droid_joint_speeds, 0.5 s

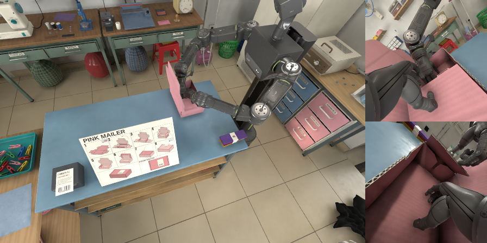R joints 74 26 -93 69 106 -48 -50, 572 -44 834, 3 -2 -100, 14 99 -1, 58, tips 13 5 105, 19 82 105, 3 70 104, -11 72 102, -23 74 92. L joints 73 36 -81 81 114 -49 -51, 563 51 925, 4 -24 -97, -17 96 -24, 24, tips 15 -15 90, 13 -65 91, 5 -37 62, -8 -34 56, -18 -32 50. Torso joints 707. Base. Camera 870 712 1777, -21 -50 -84, -95 30 6

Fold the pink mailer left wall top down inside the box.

[0.00, 0.00, 0.00, 0.00, 0.00, 0.00, 0.00, 0.29, 0.000, 0.002, 0.000, -0.003, -0.019, 0.003, 0.002, 0.007, 0.002, 0.000, 0.000, 0.000, 0.000, 0.000, 0.000, 0.06, 0.34, 0.12, 0.05, 0.19, -0.27, -0.18, 0.69, 0.000, 0.001, 0.002, 0.000, 0.000, 0.000, 0.000, 0.000, 0.000, 0.000, 0.000, 0.000, 0.000, 0.000, 0.000, -0.002, 0.000, 0.000, 0.000]
